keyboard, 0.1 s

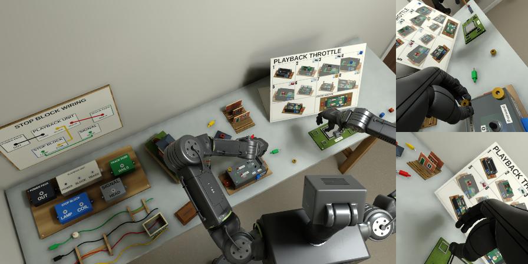R 522 1254 731, 0 100 0, -49 0 87, 24, tips 12 21 104, 20 58 106, 5 58 105, -8 34 56, -18 33 50. L 266 1328 636, -1 100 -1, -68 -1 -74, 8, tips 13 -27 105, 20 -47 105, 6 -49 105, -8 -35 47, -18 -35 43. Base. Camera 2256, 2 87 49, 100 -2 0

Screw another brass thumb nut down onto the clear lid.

L> f1 e3 x8
